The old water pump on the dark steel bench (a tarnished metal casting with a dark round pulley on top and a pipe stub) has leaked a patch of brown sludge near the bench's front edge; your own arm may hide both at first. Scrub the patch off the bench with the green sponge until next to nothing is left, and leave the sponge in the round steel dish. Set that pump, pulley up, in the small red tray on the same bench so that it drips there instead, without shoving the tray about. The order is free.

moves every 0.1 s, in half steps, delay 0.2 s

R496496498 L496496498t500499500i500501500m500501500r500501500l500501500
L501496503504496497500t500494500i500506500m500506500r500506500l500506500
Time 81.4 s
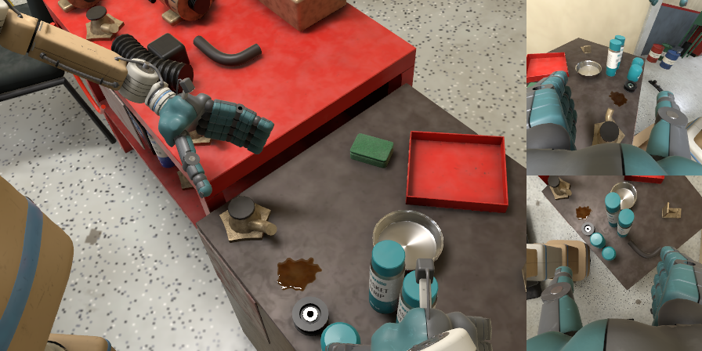C553 R526687310501592539600502491156t500404681i543593684m514593684r486593684l457593684e450660268 L454727431572537442443484419156t500597680i543407683m514407683r486407683l457407683e344647461

L504498509507490495500t500488500i500512500m500512500r500512500l500512500
L508500515510484489500t500488500i500512500m500512500r500512500l500512500
L511502519514478487500t500490500i500511500m500511500r500511500l500511500
L512504520519474489500t500490499i500511500m500511500r500511500l500511500
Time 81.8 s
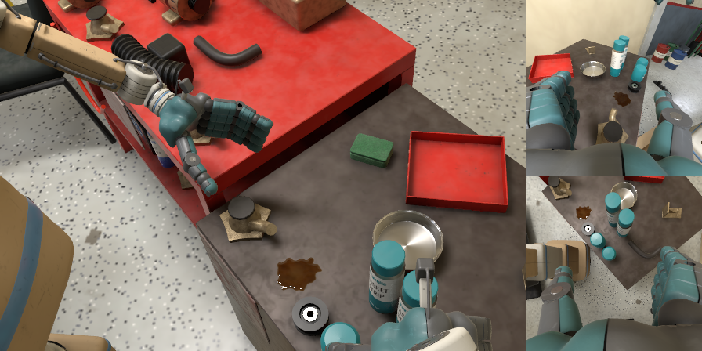C553 R526687310501592539600502491156t500404681i543593684m514593684r486593684l457593684e450660268 L456727433578536448448490415144t500587681i543417684m514417684r486417684l457417684e342647459

L512506520522474491500t500490500i500509500m500509500r500509500l500509500
L512506520524478497500t500491500i500504500m500504500r500504500l500504500
L511510519526482502500t500497500i500503500m500503500r500503500l500503500
L507512513529488508500t500497500
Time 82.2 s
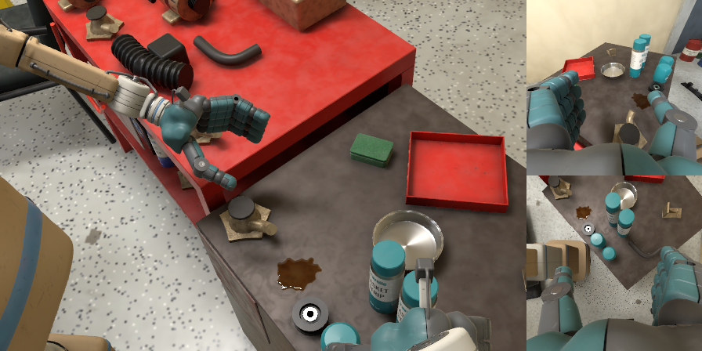C553 R526687310501592539600502491156t500404681i543593684m514593684r486593684l457593684e450660268 L459729438588538470464507407123t500577681i543428684m514428684r486428684l457428684e338650456

L504512509530496511500
L500512504528504515500t500488501i500505500m500505500r500505500l500505500
L498512499528508516500t500500499i500501500m500501500r500501500l500501500
L496510498527510518500t500490500i500505500m500505500r500505500l500505500
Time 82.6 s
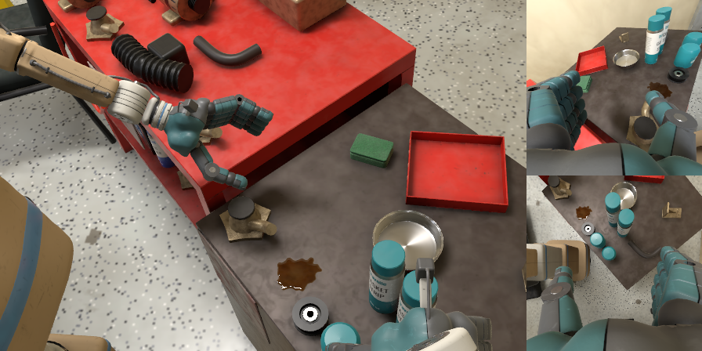C553 R526687310501592539600502491156t500404681i543593684m514593684r486593684l457593684e450660268 L461733441586548482468523408120t500574681i543429684m514429684r486429684l457429684e337651456

L494506495524512519500t500503499i500499500m500499500r500499500l500499500
L491510491521516520500
L489512487519520521500
L487514486516522522500
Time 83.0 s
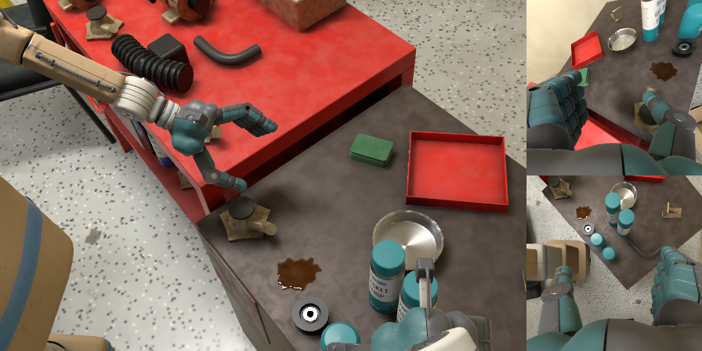C553 R526687310501592539600502491156t500404681i543593684m514593684r486593684l457593684e450660268 L460739441576564486454536419113t500570681i543431684m514431684r486431684l457431684e342649459

L486518484514522521500i500499500m500499500r500499500l500499500
L484522478511524522500
L482524475507526522500
L479526471502526519500
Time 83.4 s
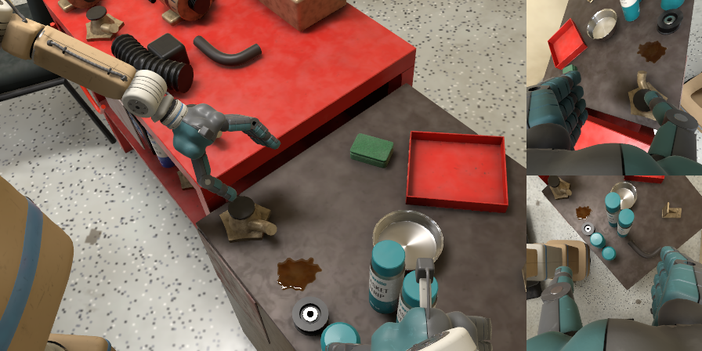C553 R526687310501592539600502491156t500404681i543593684m514593684r486593684l457593684e450660268 L458743438563575483438536430116t500572680i543430684m514430684r486430684l457430684e346648460

L475530469497526519500
L476526472494524517500
L481518477492518512500
L488510485495510506500
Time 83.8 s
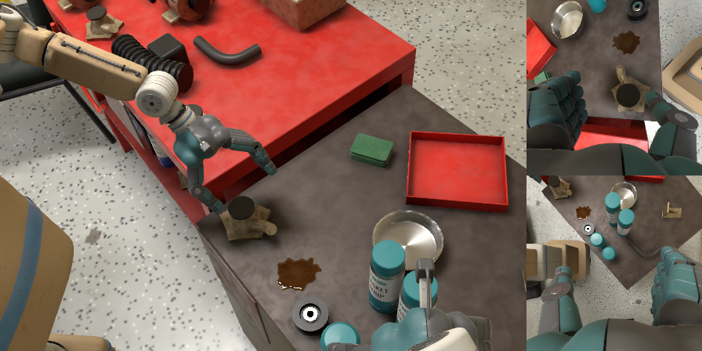C553 R526687310501592539600502491156t500404681i543593684m514593684r486593684l457593684e450660268 L453751431545584470420524446117t500573680i543430684m514430684r486430684l457430684e349655459

hold
L497496496500502500500
L498496499
hold
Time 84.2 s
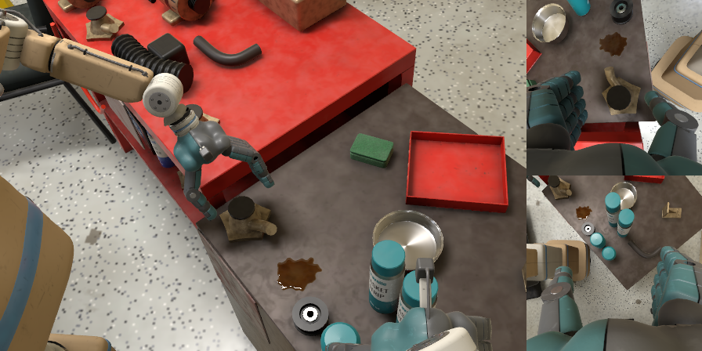C553 R526687310501592539600502491156t500404681i543593684m514593684r486593684l457593684e450660268 L451753429541584466416521449117t500573680i543430684m514430684r486430684l457430684e350658458

hold
hold
hold
L496494498
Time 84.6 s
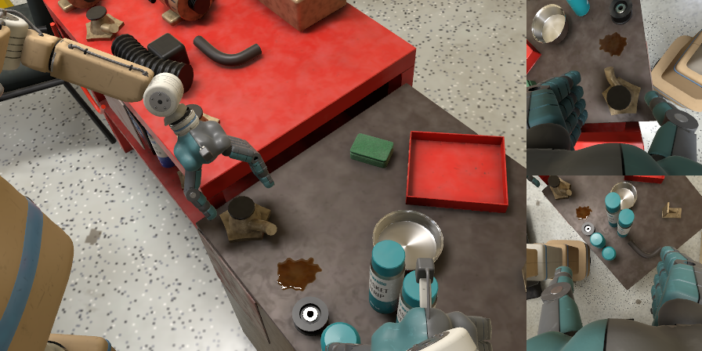C553 R526687310501592539600502491156t500404681i543593684m514593684r486593684l457593684e450660268 L451753429541584466416521449117t500573680i543430684m514430684r486430684l457430684e350658458

hold
L496494498
hold
hold
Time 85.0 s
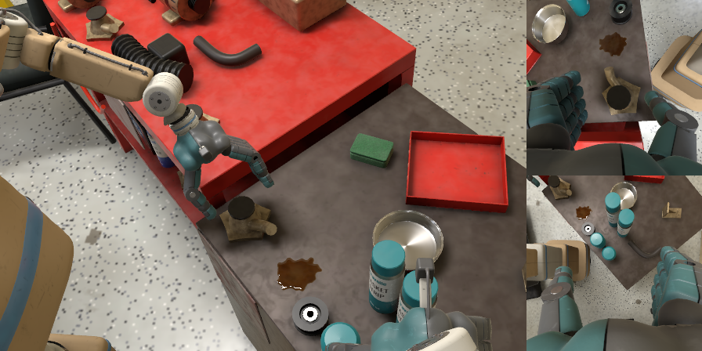C553 R526687310501592539600502491156t500404681i543593684m514593684r486593684l457593684e450660268 L451753429541584466416521449117t500573680i543430684m514430684r486430684l457430684e350657458

L498510499t500497500i500502500m500502500r500502500l500502500
L500526500t500491500i500508500m500508500r500508500l500508500
L500540500502498501500t500488500i500511500m500511500r500511500l500511500
L499550502t500488500i500511500m500511500r500511500l500511500
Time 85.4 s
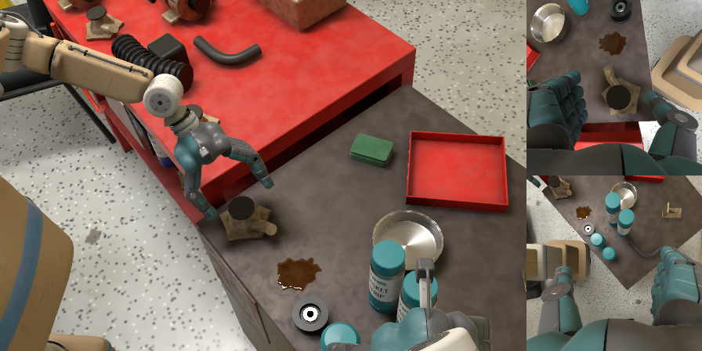C553 R526687310501592539600502491156t500404681i543593684m514593684r486593684l457593684e450660268 L451755430541584466416521449115t500572680i543431684m514431684r486431684l457431684e350658458

L499552502t500488500i500511500m500511500r500511500l500511500
L500548500t500488500i500511500m500511500r500511500l500511500
L499538497t500488500i500511500m500511500r500511500l500511500
L496528498t500488500i500512500m500512500r500512500l500512500
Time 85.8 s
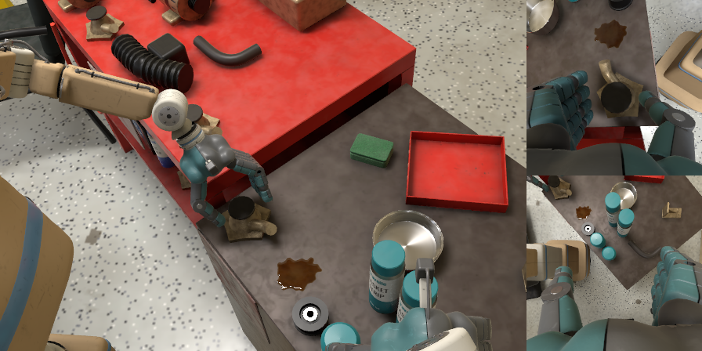C553 R526687310501592539600502491156t500404681i543593684m514593684r486593684l457593684e450660268 L452768430541585467417521449086t500558680i543446684m514446684r486446684l457446684e350672448

L498514499t500488500i500512500m500512500r500512500l500512500
Lt500488500i500512500m500512500r500512500l500512500
Lt500488500i500513500m500513500r500513500l500513500
Lt500498499i500501499m500501499r500501499l500501499
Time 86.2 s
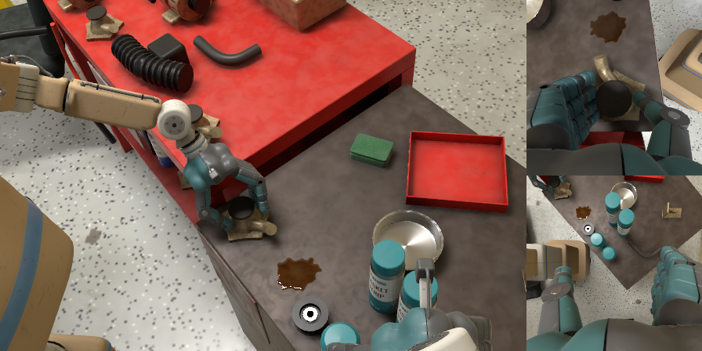C553 R526687310501592539600502491156t500404681i543593684m514593684r486593684l457593684e450660268 L451772430541585467417521449061t500546681i543460684m514460684r486460684l457460684e351676446

Lt500496499i500500499m500499499r500500499l500500499
Lt500495499m500499499
Lt500491498i500504499m500505499r500504499l500504499
Li500505499r500505499l500505499
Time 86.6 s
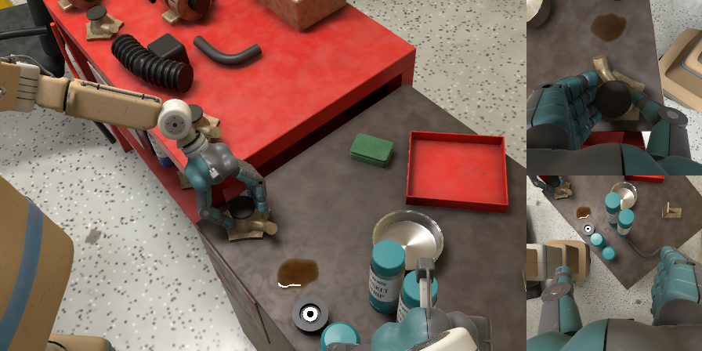C553 R526687310501592539600502491156t500404681i543593684m514593684r486593684l457593684e450660268 L452772430541585467417520449058t500544680i543461684m514461684r486461684l457461684e351676446

Lt500492499m500506499
Lt500492499i500505499m500506499r500505499l500505499
Lt500491499i500506499r500506499l500506499
Lm500507499
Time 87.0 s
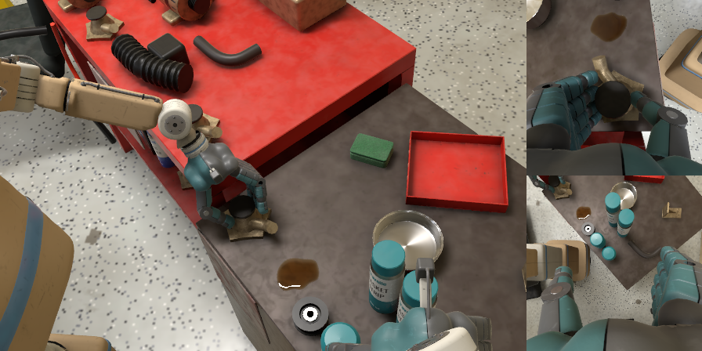C553 R526687310501592539600502491156t500404681i543593684m514593684r486593684l457593684e450660268 L452772430541585467417520449055t500542680i543461683m514461683r486461683l457461683e351676446

Lt500490498
hold
L496496498t500489498i500506499m500507499r500506499l500506499
hold
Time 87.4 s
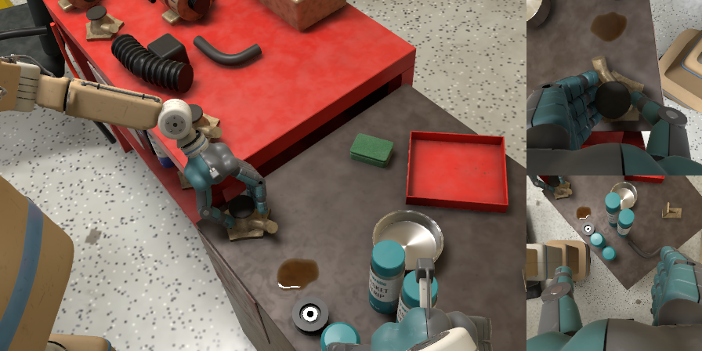C553 R526687310501592539600502491156t500404681i543593684m514593684r486593684l457593684e450660268 L452772430541585467417520449054t500542680i543462683m514462683r486462683l457462683e351676446

Lt500488498i500507499m500508499r500507499l500507499
hold
L496492498t500486498i500507499r500507499l500507499
L501478498
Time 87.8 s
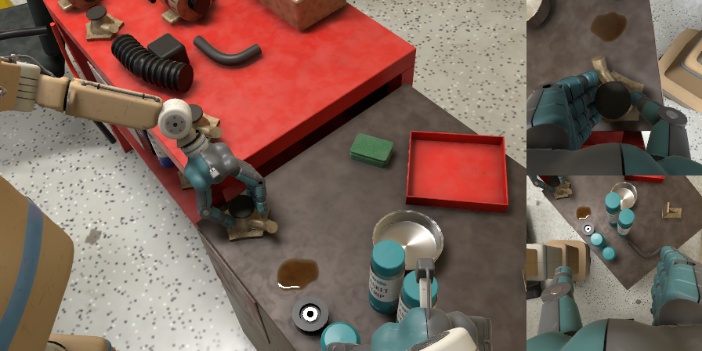C553 R526687310501592539600502491156t500404681i543593684m514593684r486593684l457593684e450660268 L452772430541585467417520449053t500541680i543463683m514462683r486463683l457463683e351676446

L509462500502498496500t500485497i500507498m500508498r500507498l500507498
L527442505502496496500t500484496i500509498m500509498r500508498l500508498
L548426507500492496500t500484496m500510498r500509498l500508498
L571428510500488496500t500483496
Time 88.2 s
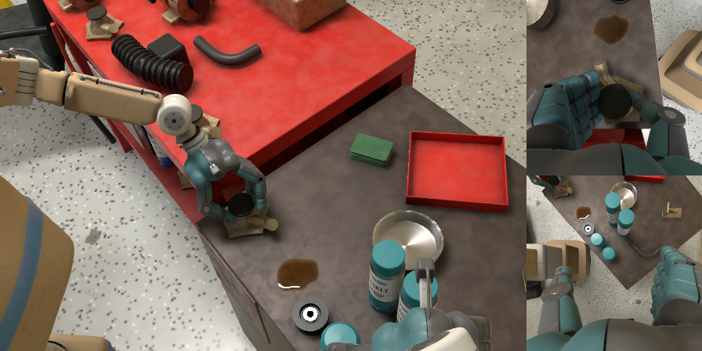C553 R526687310501592539600502491156t500404681i543593684m514593684r486593684l457593684e450660268 L454766431541585468417520447048t500539679i543465683m514465683r486465683l457465683e352672450

L583438514502486496500t500482496i500509498l500509498
L593460516503486495500
L597480516503484495500t500481495m500510498r500509498
L596490515500482496500
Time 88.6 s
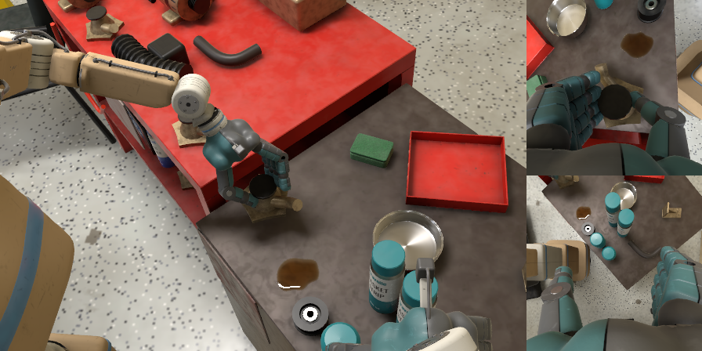C553 R526687310501592539600502491156t500404681i543593684m514593684r486593684l457593684e450660268 L472755434546585473424522439048t500539679i543465683m514465683r486465683l457465683e363670454

L595490517500482496500t500479495i500510498r500510498l500509498
L596492518502482496500
L596490518503482495500t500478494m500511498l500510498
L597490516503484495500
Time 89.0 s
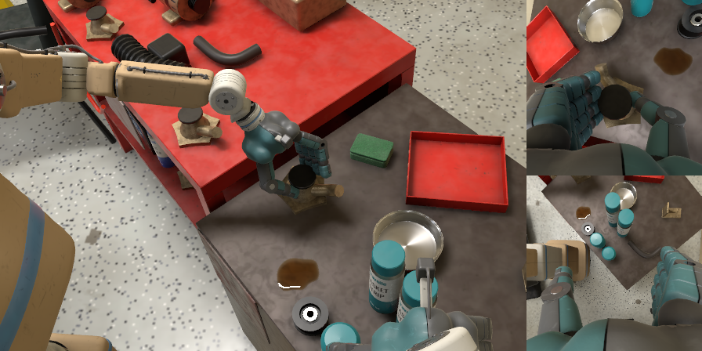C553 R526687310502592539600502491156t500404681i543593684m514593684r486593684l457593684e450660268 L492755438550584479432523431047t500539679i543466683m514465683r486466683l457466683e375677450

L595490517505484496500t500477494i500511498r500511498
L597490516505482496500t500476493m500512497r500511497l500511497
L597488516503482495500
L597488516503482495500t500474493i500511497
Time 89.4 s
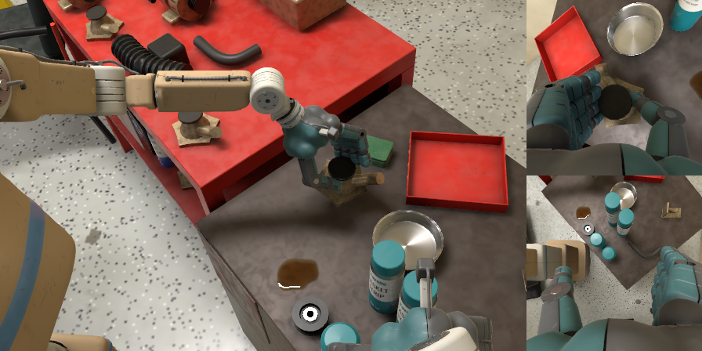C553 R526687310502592539600502491156t500404681i543593684m514593684r486593684l457593684e450661268 L514756442553583486441525423047t500539679i543466683m514466683r486466683l457466683e394683443

L596488518503482495500
L593488516503484495500
L587488515505484496500
L567486510504486497500
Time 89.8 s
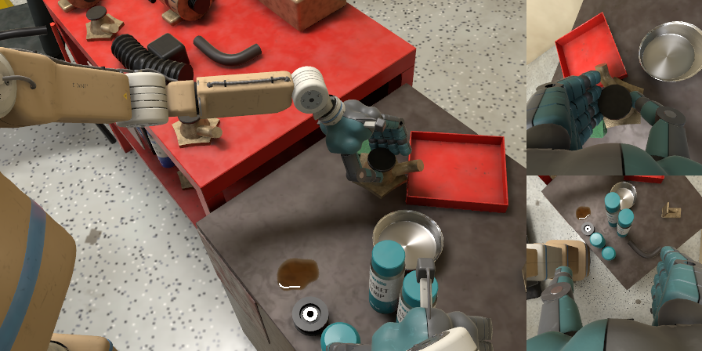C553 R526687310502592539600502491156t500404681i543593684m514593684r486593684l457593684e450661268 L536756447556582494453526416047t500538679i543466683m514466683r486466683l457466683e415683434

L543486504504492497500
L517486502
L500484500
hold
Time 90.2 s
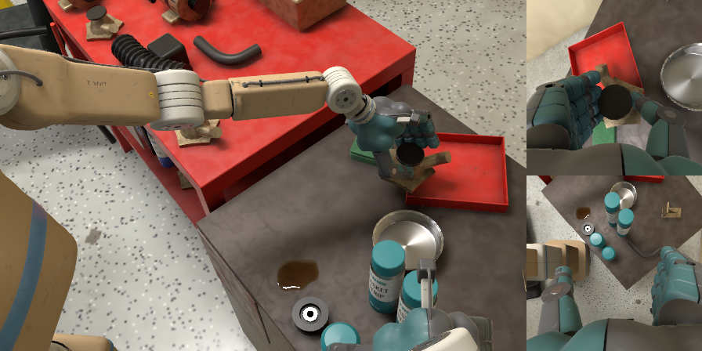C553 R526687310501592539600502491156t500404681i543593684m514593684r486593684l457593684e450661268 L551756449557582499460527413047t500538679i543466683m514466683r486466683l457466683e435677426

hold
L496486495
R497500496
R496502495
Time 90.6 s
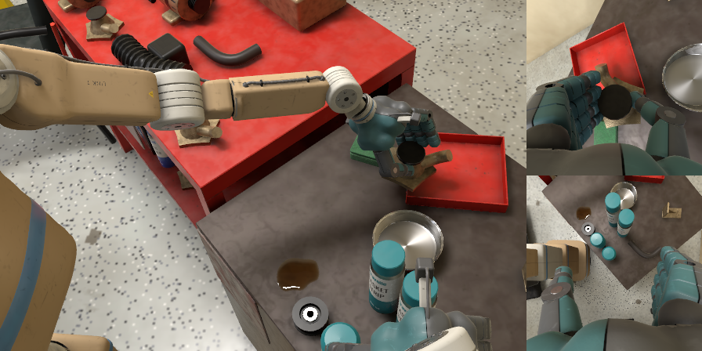C553 R526687310501592539600502491156t500404681i543593684m514593684r486593684l457593684e450661268 L550756449558582500460528413047t500538679i543466683m514466683r486466683l457466683e434677426

R495504497e507494504 Le513500497
R494506499e509498505
R494510499e509502505 Le509508500
R496512498e510502503 L495484497e511510501
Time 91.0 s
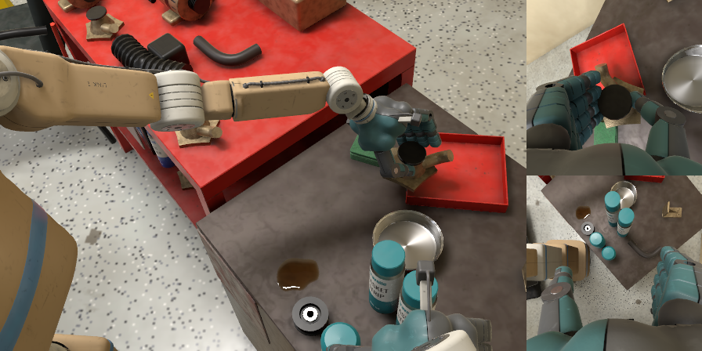C553 R526689310501592539600502491156t500404681i543593684m514593684r486593684l457593684e450663268 L550756449558582500460528413047t500538679i543466683m514466683r486466683l457466683e433679427

R497518496e510506503 Lt500475493r500512497e508512502
R497520496e508508502 Le508514502
R495522497e507512504 Le509516505
R495524497e507516504 Le509518505
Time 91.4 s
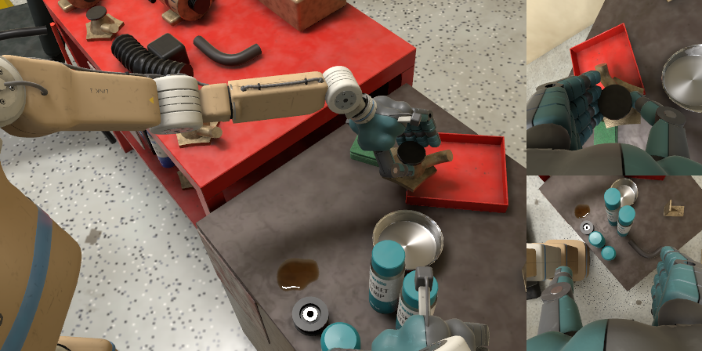C553 R526693310501592539600502491156t500404681i543593684m514593684r486593684l457593684e450666268 L550756449558582500460528413047t500538679i543466683m514466683r486466683l457466683e432682428

R495526497e509518505 Le509520505
R496528498e509520505 Le508522506
R496532498e509522505 Le508524506
R496534498e507526504 Le510526507
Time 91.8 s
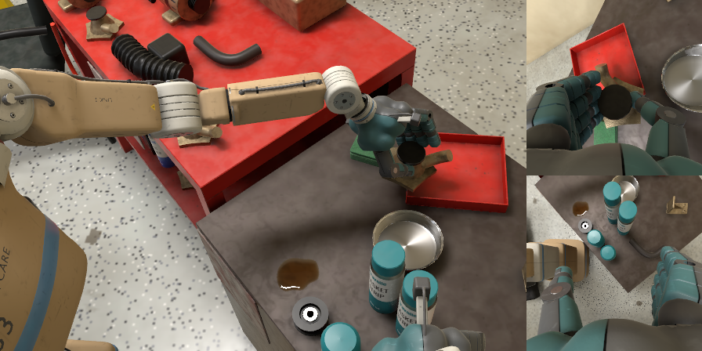C553 R526701310501592539600502491156t500404681i543593684m514593684r486593684l457593684e450674268 L550756449558582500460528413047t500538679i543466683m514466683r486466683l457466683e430689431

R495536497e507528504 Le510526507
R495536497e507528504 Le510526507
R496536498e507528504 L496486498e512524508
R496538498e507530504 Le512526508
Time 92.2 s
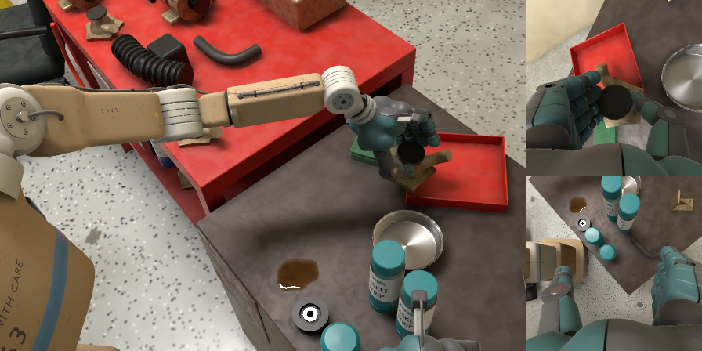C553 R526710310501592539600502491156t500404681i543593684m514593684r486593684l457593684e450683268 L550756449558582500460528413047t500538679i543466683m514466683r486466683l457466683e428696435

R496540498e507532504 Le512526508
R495542497e507532504 Le512526506
R495542497e507534504 Le512524506
R496542498e507532504 Le512524506
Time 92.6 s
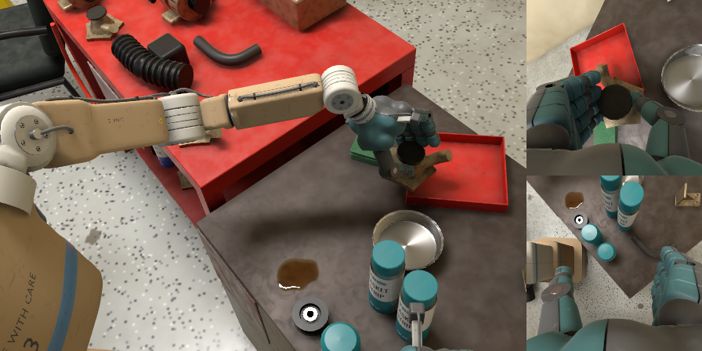C553 R526720310501592539600502491156t500404681i543593684m514593684r486593684l457593684e450693268 L550756449558582500460528413047t500538679i543466683m514466683r486466683l457466683e428703438

R496540498e507532504 Le514524507
R495540497e507532504 Le514524507
R495536497e508532502 Le515524506
R496536498e510532503 Le515524506
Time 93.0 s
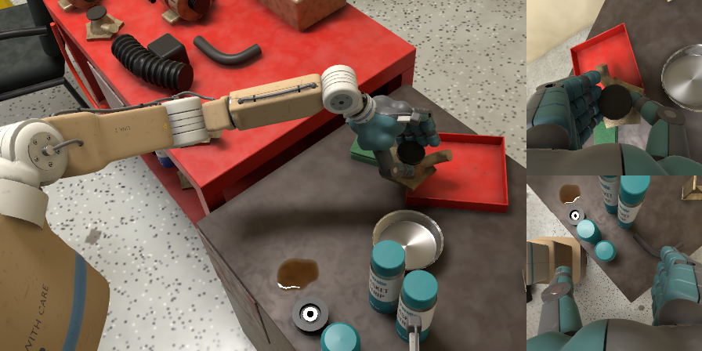C553 R526730310501592539600502491156t500404681i543593684m514593684r486593684l457593684e450703268 L550756449558582500460528413047t500538679i543466683m514466683r486466683l457466683e428709442

R496538498e510532503 Le515524506
R496538498e510532503 L496490500e515522506
R496536498e510532503 Le515522506
R496534498e510534503 Le515524506
